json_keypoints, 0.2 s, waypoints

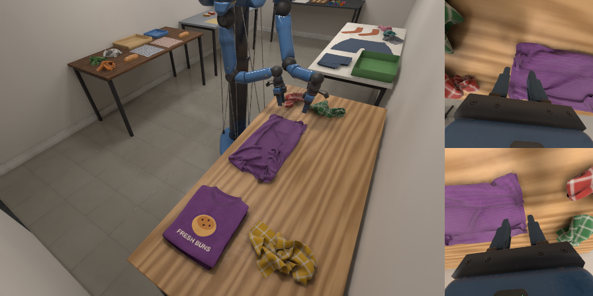R 406 26 932, 25 14 -96, -47 88 0, 37. L 558 105 933, -8 -5 -100, 47 -88 0, 37. Base. Camera 1422 -966 1798, -65 33 -68, 48 88 -4
{"right": {"points": [376.5, 9.8, 1046.9, 419.5, 1.1, 931.6, 392.7, 51.2, 931.8]}, "left": {"points": [568.0, 111.0, 1052.5, 571.6, 80.2, 933.1, 544.5, 130.6, 933.0]}, "base": [0.0, 0.0, 0.000]}

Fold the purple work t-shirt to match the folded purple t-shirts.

{"right": {"points": [378.9, 9.9, 1056.7, 419.5, 0.5, 940.6, 392.8, 50.7, 941.1]}, "left": {"points": [566.9, 109.9, 1061.6, 571.2, 80.2, 942.0, 544.1, 130.5, 942.2]}}
